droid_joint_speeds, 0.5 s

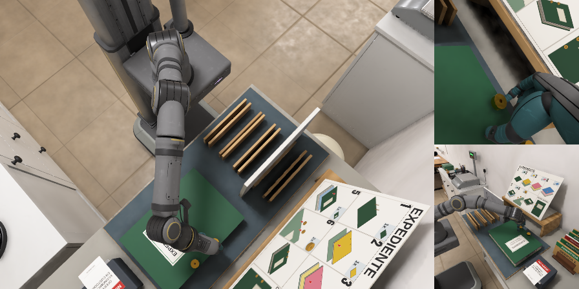R joints 32 56 -22 49 56 66 -79, 559 -318 910, 0 0 -100, 95 31 0, 30, tips 13 10 104, 13 69 105, 5 37 62. Torso joints 496. Base. Camera 570 -296 1833, -21 21 -95, 72 70 0

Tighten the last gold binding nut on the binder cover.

[-0.02, -0.04, 0.01, 0.07, 0.00, -0.03, -0.02, 0.63, 0.000, 0.000, 0.000, -0.001, -0.002, 0.000, 0.000, 0.000, 0.000, 0.000, 0.000, 0.000, 0.000]
